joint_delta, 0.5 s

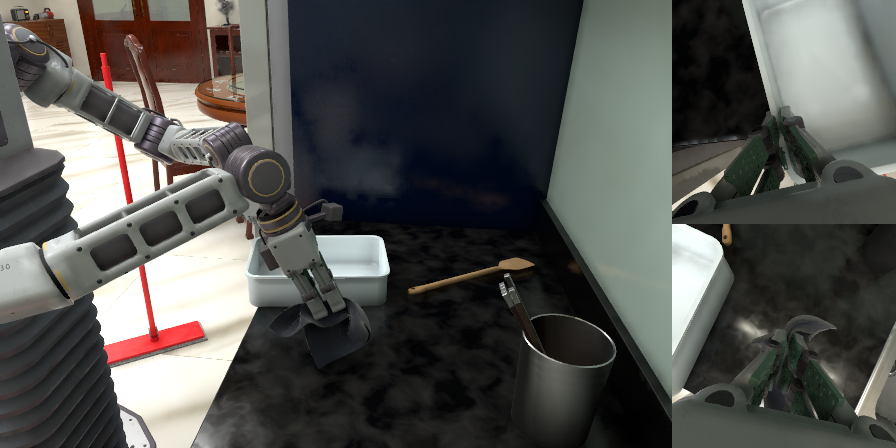R joints 54 16 -46 76 -143 85 23, 744 -83 104, 38 10 -92, 26 -97 0, 7. L joints 37 38 -47 108 -147 91 55, 607 192 55, 40 7 -91, 15 -99 -1, 3. Torso joints 337. Camera 849 -746 547, -12 90 -42, 99 13 0

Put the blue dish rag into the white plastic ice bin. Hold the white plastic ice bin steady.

R547461504508524553465498 L500500499500499499500497
